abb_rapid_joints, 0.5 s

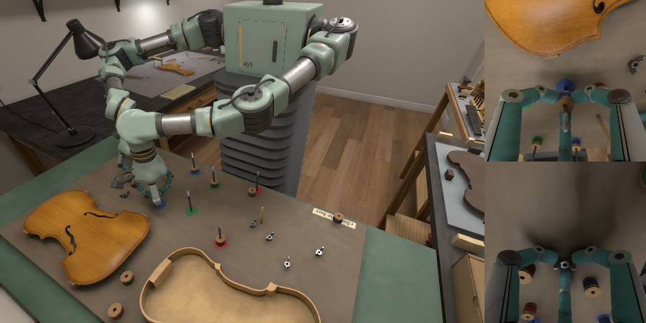R joints 70 55 -93 107 -133 89 63, 443 -301 836, 0 0 -100, -82 57 0, 26, tips 0 -21 132, 17 10 132, -19 10 132. L joints 74 -12 -87 51 -138 102 -39, 537 -120 871, 0 0 -100, 35 -94 0, 20, tips 0 18 131, 15 -9 132, -16 -9 131. Torso joints 413. Base. Camera 848 338 1392, -69 -38 -62, -48 88 0
T_ROB_R: MoveAbsJ [70.3,54.8,-93.4,106.7,-133.4,89.2,62.9], vmax, fine, tool0;
T_ROB_R: g_MoveTo 25.6;
T_ROB_R: Set_thumb [0.0,-21.0,132.1];
T_ROB_R: Set_index [17.1,9.7,131.7];
T_ROB_R: Set_middle [-19.2,10.4,131.8];
T_ROB_L: MoveAbsJ [74.0,-11.6,-86.7,50.7,-138.5,102.3,-38.5], vmax, fine, tool0;
T_ROB_L: g_MoveTo 20.0;
T_ROB_L: Set_thumb [0.0,18.2,131.1];
T_ROB_L: Set_index [15.4,-8.8,131.6];
T_ROB_L: Set_middle [-15.9,-8.8,131.2];
Set_torso [412.6];
Set_base [0.0,0.0,0.0];

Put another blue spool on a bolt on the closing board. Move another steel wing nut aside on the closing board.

T_ROB_R: MoveAbsJ [70.1,55.0,-93.4,107.2,-133.8,88.8,63.0], vmax, fine, tool0;
T_ROB_R: g_MoveTo 36.2;
T_ROB_R: Set_thumb [0.0,-26.3,132.4];
T_ROB_R: Set_index [22.5,13.5,132.6];
T_ROB_R: Set_middle [-23.1,12.6,131.9];
T_ROB_L: MoveAbsJ [71.1,-13.2,-87.1,45.8,-138.8,98.8,-37.8], vmax, fine, tool0;
T_ROB_L: g_MoveTo 19.3;
T_ROB_L: Set_thumb [0.0,19.2,131.1];
T_ROB_L: Set_index [16.4,-8.8,131.6];
T_ROB_L: Set_middle [-17.0,-8.7,131.3];
